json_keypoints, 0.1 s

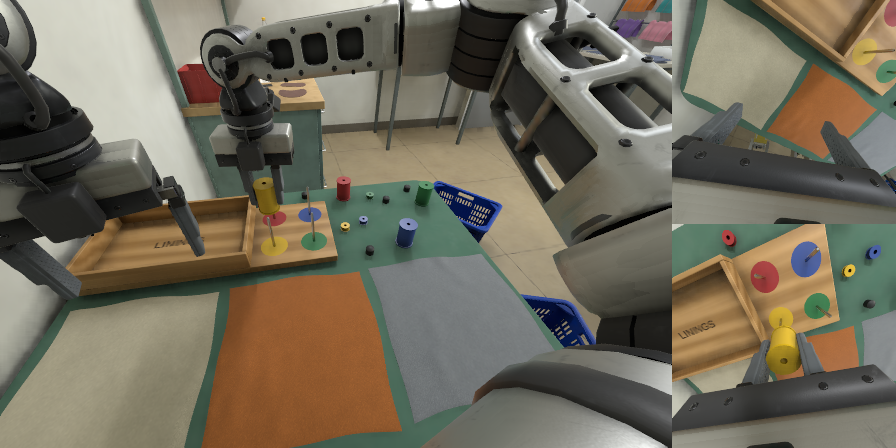R 495 -102 145, 0 0 -100, -42 -91 0, 35. L 370 70 195, 0 0 -100, 0 -100 0, 110. Base. Head -28 42. Camera 114 -39 410, 66 -35 -67, -47 -88 0
{"right": {"points": [494.6, -101.7, 265.0, 506.2, -77.2, 145.0, 483.3, -126.9, 145.1]}, "left": {"points": [369.8, 70.1, 315.0, 369.9, 5.1, 195.0, 370.1, 135.1, 195.0]}, "base": [0.0, 0.0, 0.000], "head": [-0.488, 0.734]}

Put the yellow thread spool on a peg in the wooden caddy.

{"right": {"points": [495.2, -95.9, 253.0, 505.1, -75.5, 133.1, 486.3, -116.2, 133.0]}, "left": {"points": [369.8, 69.8, 315.0, 369.8, 4.8, 195.1, 370.1, 134.8, 195.0]}, "head": [-0.485, 0.737]}
